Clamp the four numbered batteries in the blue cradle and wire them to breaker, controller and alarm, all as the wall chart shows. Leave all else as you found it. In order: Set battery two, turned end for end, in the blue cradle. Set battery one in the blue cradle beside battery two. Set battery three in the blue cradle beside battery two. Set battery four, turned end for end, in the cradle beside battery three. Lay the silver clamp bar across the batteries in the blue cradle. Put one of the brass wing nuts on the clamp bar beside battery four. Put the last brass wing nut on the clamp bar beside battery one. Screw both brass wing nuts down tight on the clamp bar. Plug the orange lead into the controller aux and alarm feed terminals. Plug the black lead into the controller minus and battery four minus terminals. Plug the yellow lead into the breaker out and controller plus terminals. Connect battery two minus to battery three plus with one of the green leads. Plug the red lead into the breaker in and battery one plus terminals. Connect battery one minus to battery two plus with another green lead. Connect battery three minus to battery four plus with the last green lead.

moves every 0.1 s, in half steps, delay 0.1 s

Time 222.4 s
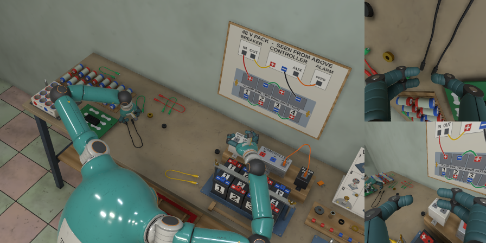C547 R578826533486524596599500514042t500470630i512529630m488529631e582832406 L451890613507595532420524445019t500519630i512482630m488483630e379813572

B495511499
B497507500
B499504501
hold
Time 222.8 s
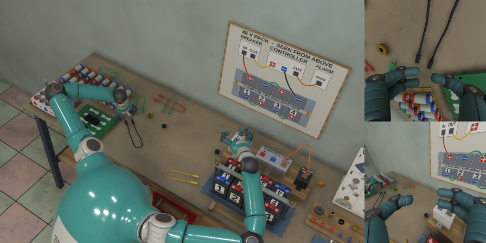C547 R573826535486524596599500514042t500470630i512529630m488529631e577832408 L446890615507595532420524445019t500519630i512482630m488483630e374813574

hold
hold
hold
hold
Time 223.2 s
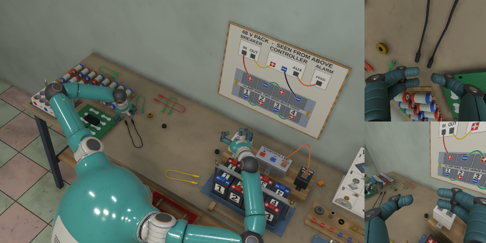C547 R573826536486524596599500514042t500470630i512529630m488529631e577832408 L446890615506595532420524445019t500519630i512482630m488483630e374813574

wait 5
L500502500
L500514498
L502530498500502500500
L504538498
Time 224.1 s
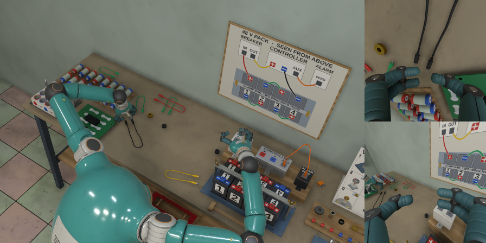C547 R573826536486524596599500514042t500470630i512529630m488529631e577832408 L445892615506595532420524445019t500519630i512482630m488483630e374813575

L502538498500502500500
L500532498
L500524498
L500520500
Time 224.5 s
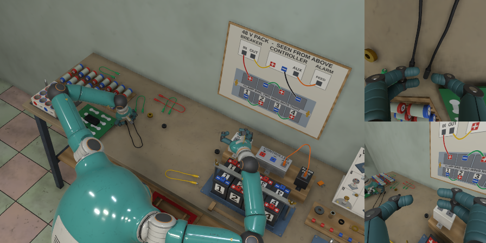C547 R573826536486524596599500514042t500470630i512529630m488529631e577832408 L446900615507595532419524446019t500519630i512482630m488483630e376815576

L500514500
L500508500
hold
hold
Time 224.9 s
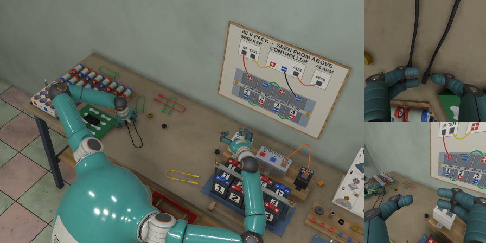C547 R573826536486524596599500514042t500470630i512529630m488529631e577832408 L446902615507595532419524446019t500519630i512482630m488483630e377816577

hold
hold
hold
L500502500
hold
L500500500t500501500
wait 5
Lt500499500i500501500
Lt500495500i500505500m500504500
hold
Lt500495500i500505500m500504500
Lt500497500i500505500m500505500
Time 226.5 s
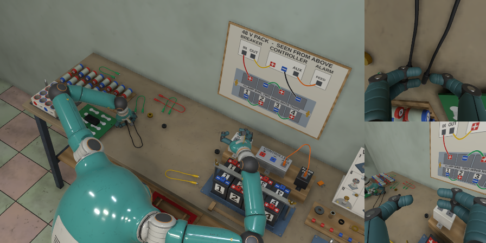C547 R573826536486524596599500514042t500470630i512529630m488529631e577832408 L446902615507595532419524446012t500515629i512486630m488485630e377816577

Lt500497500i500505500
Lt500497500i500505500m500505500
Lt500501500i500505500m500499500
Li500505500m500499500
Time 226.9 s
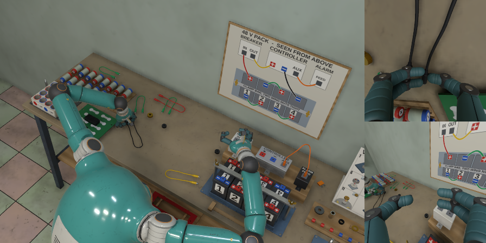C547 R573826536486524596599500514042t500470630i512529630m488529631e577832408 L446902615507595532419524446005t500512630i512491631m488489631e377816577

Lt500495497i500504498m500504498
Lt500485490i500509493m500512493
Lt500478483i500515488m500518489
Lt500479485m500517491
